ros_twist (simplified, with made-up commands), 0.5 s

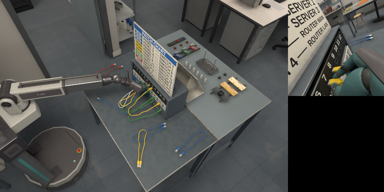R 772 -562 211, 88 -22 -42, -28 -95 -10, 0, tips 12 45 118, 15 66 123, 7 33 70, -8 29 64, -17 31 57. Base. Camera 26 -1199 1400, 44 40 -80, 67 -74 0

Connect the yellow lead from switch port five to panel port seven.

twist: {linear: {x: -0.016, y: -0.003, z: -0.002}, angular: {x: -0.10, y: 0.03, z: 0.04}}
gripper: {position: 0.000}
thumb: {thumb_x: 0.000, thumb_y: 0.000, thumb_z: 0.000}
index: {index_x: 0.000, index_y: 0.000, index_z: 0.000}
middle: {middle_x: 0.000, middle_y: 0.000, middle_z: 0.000}
ring: {ring_x: 0.000, ring_y: 0.000, ring_z: 0.000}
little: {little_x: 0.000, little_y: 0.000, little_z: 0.000}
cmd_vel: {linear: {x: 0.001, y: 0.000}, angular: {z: 0.002}}
